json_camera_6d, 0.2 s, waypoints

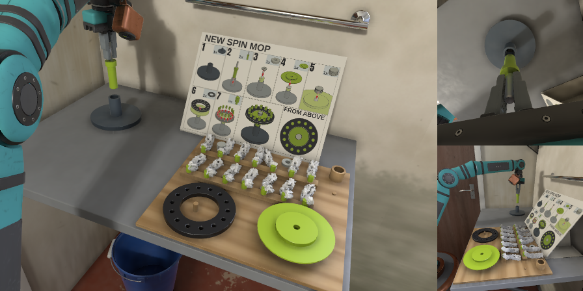R -308 -260 943, -7 83 56, 58 -42 70, 11. Camera 545, 7 -83 -56
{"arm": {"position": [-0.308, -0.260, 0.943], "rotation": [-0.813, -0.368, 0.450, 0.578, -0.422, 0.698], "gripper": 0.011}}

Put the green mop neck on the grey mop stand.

{"arm": {"position": [-0.308, -0.257, 0.945], "rotation": [-0.813, -0.368, 0.450, 0.578, -0.422, 0.698], "gripper": 0.000}}
